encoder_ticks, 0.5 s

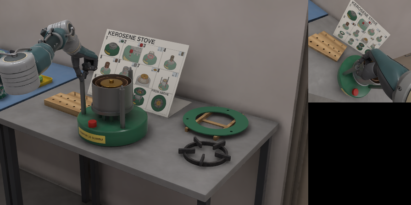R joints 63 97 -56 124 77 -60 35, 443 -352 215, 3 4 -100, 100 -2 3, 2, tips 11 35 124, 21 59 126, 6 45 70, -10 42 61, -22 41 56. Torso joints 619. Base. Camera -745 -1508 840, 75 53 -40, 58 -81 1
2759,3154,1414,3464,2929,1369,2446,2,11,35,124,21,59,126,6,45,70,-10,42,61,-22,41,56,619,0,0,2048

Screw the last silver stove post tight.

2759,3154,1414,3465,2928,1368,2446,6,17,30,124,15,62,125,6,45,69,-10,42,61,-22,41,56,619,0,0,2048
